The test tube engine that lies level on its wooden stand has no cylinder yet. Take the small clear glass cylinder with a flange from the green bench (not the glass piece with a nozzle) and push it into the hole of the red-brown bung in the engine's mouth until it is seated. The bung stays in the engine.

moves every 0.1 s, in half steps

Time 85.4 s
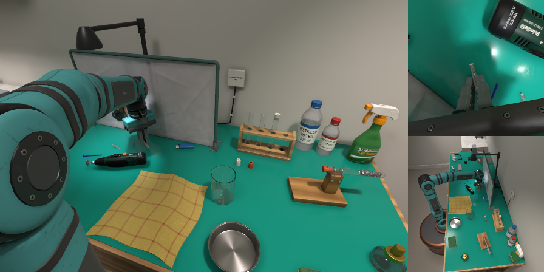C533 R437617423500600500426500432007

R597434456500486493500
R619444448497482489500
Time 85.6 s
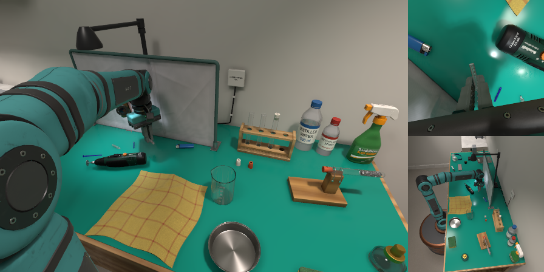C533 R445611419502600500429502429007

R630456441496480488500
R633464441496480488500
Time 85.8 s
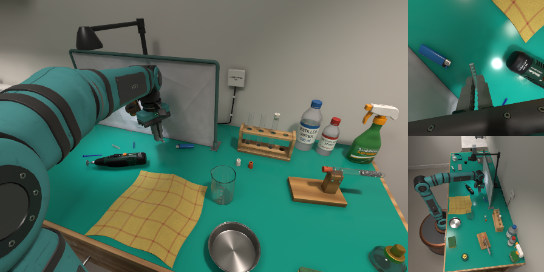C533 R456606414505600500434503425007

R635470440496480488500
R637474441497480486500
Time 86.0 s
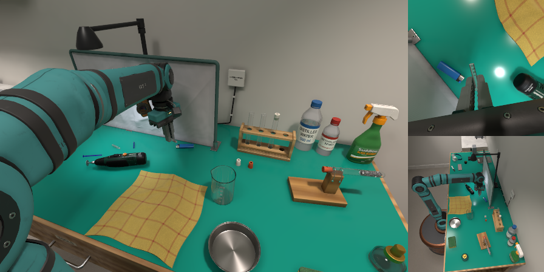C533 R465604410507600499438504422007

R638476439495480485500
R636478438494480487500
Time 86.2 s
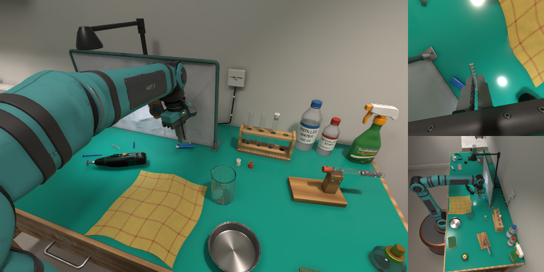C533 R481602403512599499444506417007

R636480438494480487500
R638480439494478487500
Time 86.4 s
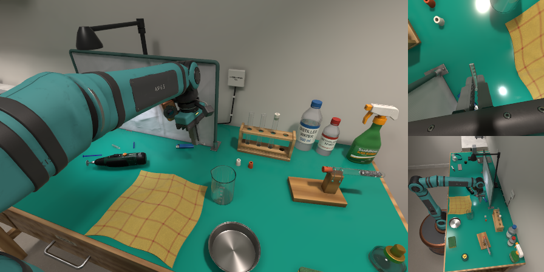C533 R493600398515599498450506414007

R638480439494478487500
R638480439494480487500
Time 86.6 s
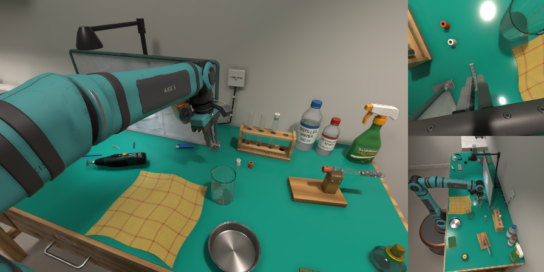C533 R506598392518598498457506410007

R638482439494480487500
R635482440492480486500
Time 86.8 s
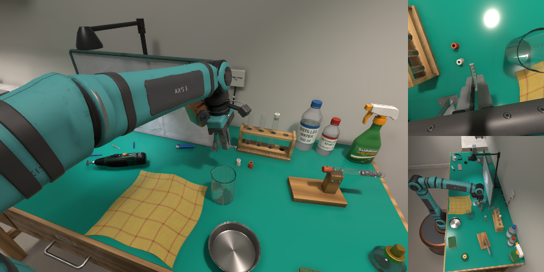C533 R515597388521598498461506408007

R635482440492480486500
R635482440491480488500
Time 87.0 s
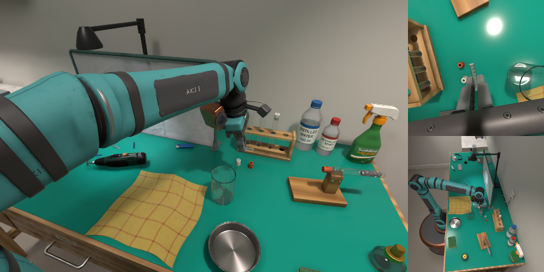C533 R531595382526597497469505405007

R638482439491480488500
R637482441491482488500
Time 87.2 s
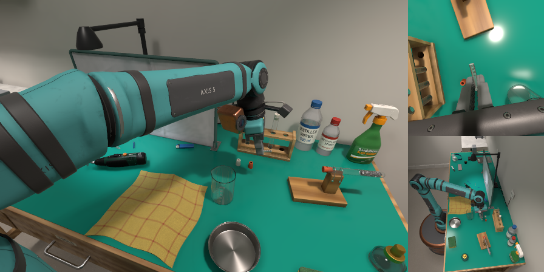C533 R543593376529596496475504403007

R626486444491482488500
R614492448492486490500
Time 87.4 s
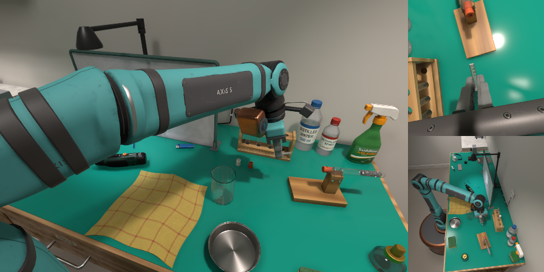C533 R552592372531595496480503402007

R594500457495490492500
R574508468
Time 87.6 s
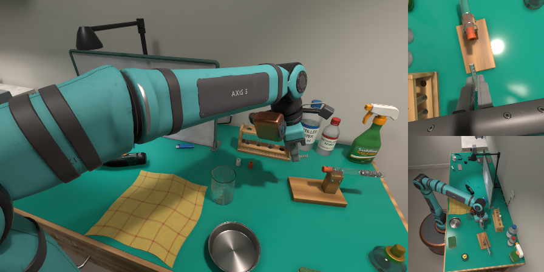C533 R565592367534594495485501401007

R549514481
R528514489
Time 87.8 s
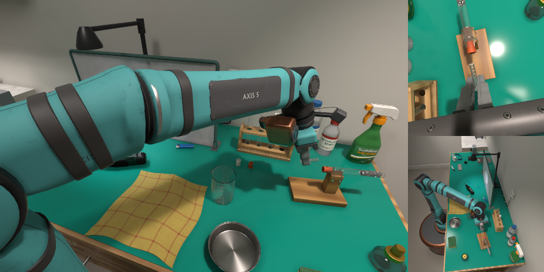C533 R570593365535594496485501401007

R510510495
hold
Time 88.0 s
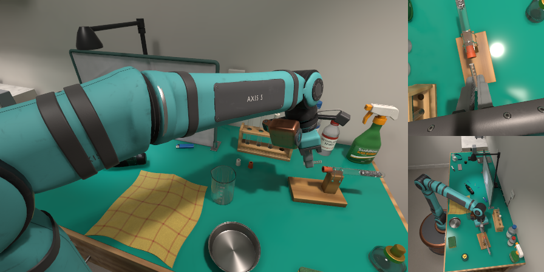C533 R572595364535594495485501401007

hold
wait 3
R496498500
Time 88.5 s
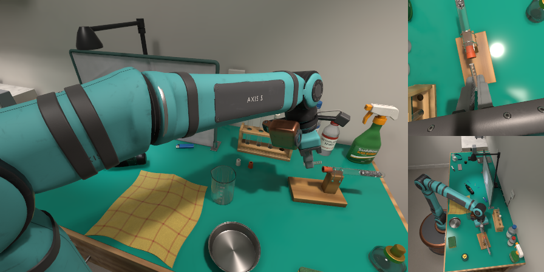C533 R572595364535593495485501401007

hold
R496498500
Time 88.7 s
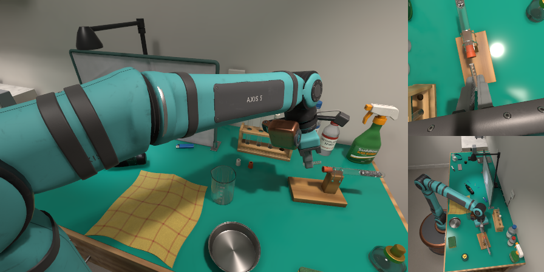C533 R571595364535593495485501401007

hold
hold
R497504498498500499509
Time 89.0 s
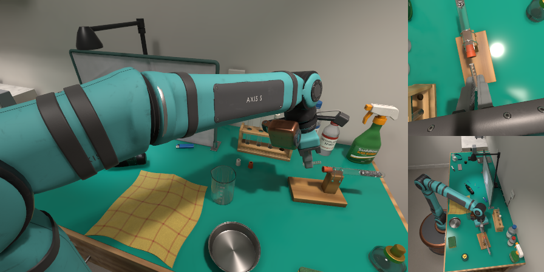C533 R571595364535593495485501401007

R498510499
R498516499500500500509
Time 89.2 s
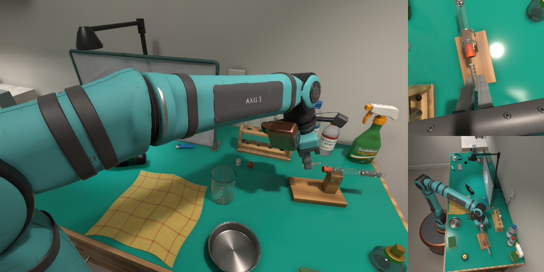C533 R571596364536593495485500401007

R501518498500500500509
R504518498500500500509
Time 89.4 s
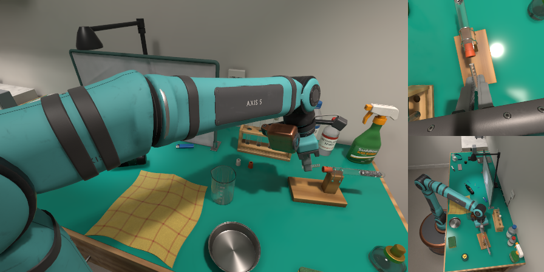C533 R572598364535593495485500401008

R506516499
R506510499500500500509
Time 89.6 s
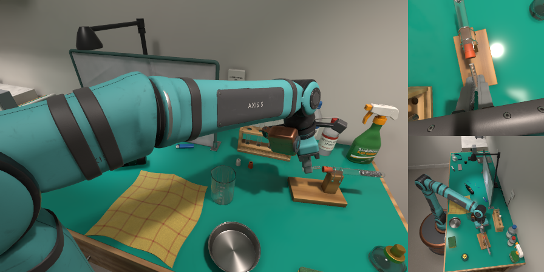C533 R572600364535593495485500401008

R507504497
R507500497
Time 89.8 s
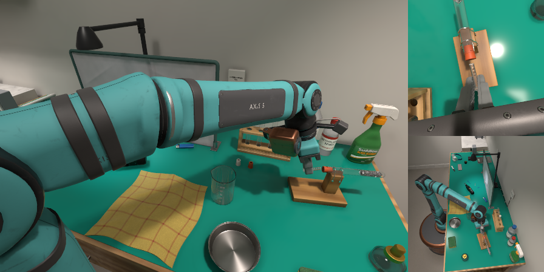C533 R573601364535593495485500401008

R507498497
R506498499
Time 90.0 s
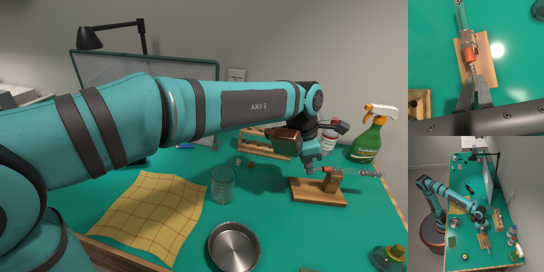C533 R574601364535593495485500401008

R506498499
hold
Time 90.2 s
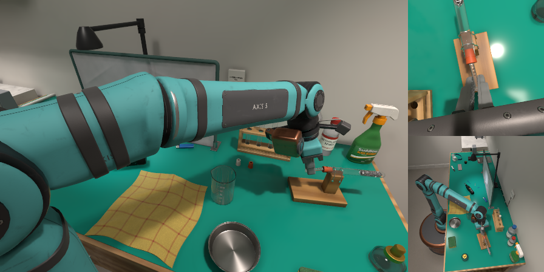C533 R575601364535593495485500401008

R501500498
R498500499501500503500
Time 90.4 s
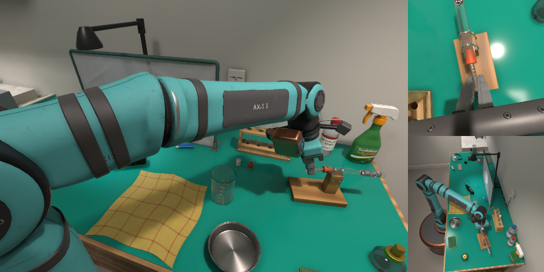C533 R575601364535593495485500401008

R498498499502500508500
R498496499502500515509
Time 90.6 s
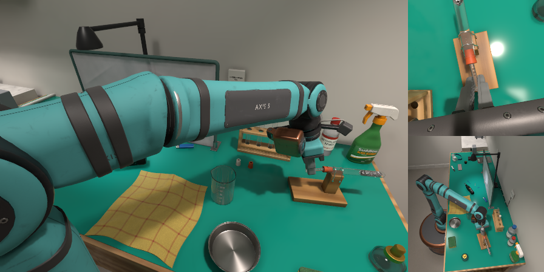C533 R575601364532594495485500401008

R499494497503500523500
R499492497505500526500
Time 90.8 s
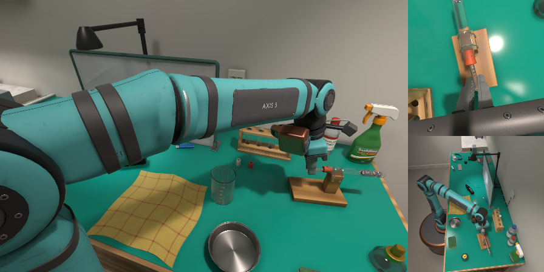C533 R575601364525597496485500401008

R501490498504500528500
R501490498505500526500
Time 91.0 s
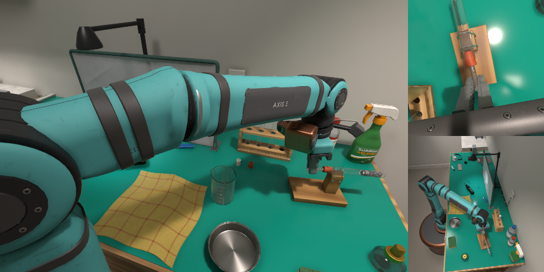C533 R575600364516599498485500401008

R503490499503500525500
R506490499504500521500
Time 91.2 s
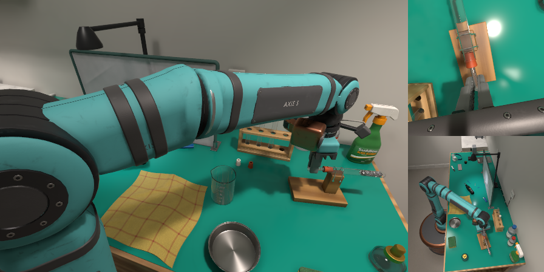C533 R575599364508600499485500401008

R507492497502500515500
R509496496501500510500
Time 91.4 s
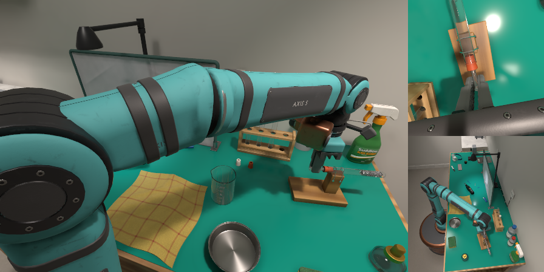C533 R576599364505600499485500401008

R509496496
hold
